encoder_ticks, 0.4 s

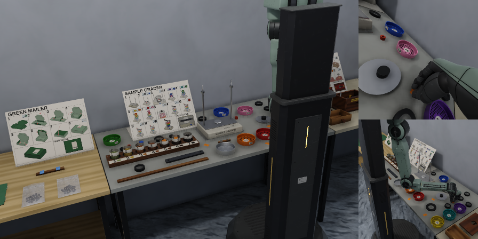R joints 44 2 96 34 -80 -63, 479 -218 20, 2 1 -100, 95 31 2, 0, tips 20 43 149, 31 61 149, 8 64 149, -13 49 78. Torso joints 667. Base. Camera -1335 847 957, 88 -21 -42, -26 -96 -6
2549,2075,3137,2431,1136,1333,0,20,43,149,31,61,149,8,64,149,-13,49,78,667,0,0,2048

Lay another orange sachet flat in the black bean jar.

2506,2063,3144,2420,1164,1367,0,20,48,148,31,62,150,8,62,149,-14,49,77,666,0,0,2048
